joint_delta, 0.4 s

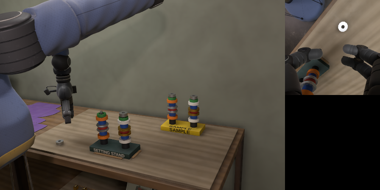R joints 105 20 -114 129 -67 0 160, 526 -16 139, -1 0 -100, 81 59 -1, 42, tips 0 -33 159, 15 31 160, -15 31 160. Torso joints 785. Base. Camera -484 -818 612, 88 38 -29, 38 -92 -5

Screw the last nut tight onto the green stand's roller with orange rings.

R441428479443519450434501t500500500i500500500m500500500 T503 B500500500
